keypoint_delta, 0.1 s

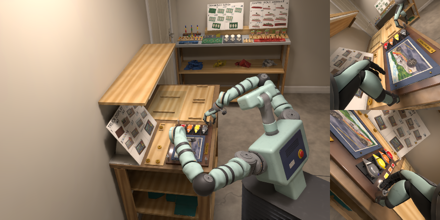R 192 1039 1472, 7 100 4, -98 6 21, 23, tips 13 21 104, 20 56 105, 6 57 105. L -24 975 1157, 0 100 0, 17 0 -99, 41, tips 13 -2 104, 12 -76 105, 5 -37 62. Base. Camera 1085, -5 53 85, 100 10 0

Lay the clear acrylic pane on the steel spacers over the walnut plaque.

R500499500504500499495501501t500499500i500501500m500500500 L500500500500500496499500505t500501500i500500500m500500500 B500500500
